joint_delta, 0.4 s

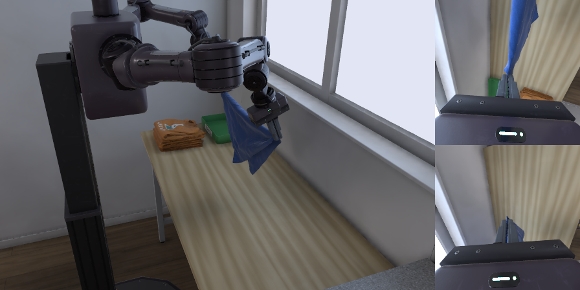R joints 111 63 -111 121 -71 -11 56, 490 -250 400, 37 0 -93, -93 0 -37, 3. L joints 110 63 -110 121 -72 -12 57, 488 250 401, 38 0 -93, -93 -1 -38, 2. Torso joints 930. Base. Camera -16 -1163 892, 29 84 -45, 94 -33 -1

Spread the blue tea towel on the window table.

R503500503499496504500502 L508500497500498505501498 T492 B500500500
